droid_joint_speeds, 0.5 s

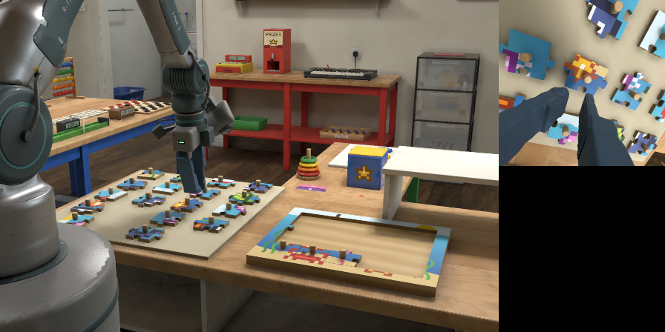R joints -7 37 108 0 26 84, 588 70 66, 14 2 -99, 96 22 14, 19. Torso joints 175. Base. Camera -434 -660 461, 83 49 -27, 50 -86 0

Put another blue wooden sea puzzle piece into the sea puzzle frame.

[-0.10, 0.09, -0.09, -0.12, 0.01, 0.38, 0.79, 0.000, 0.000, 0.000, 0.000]
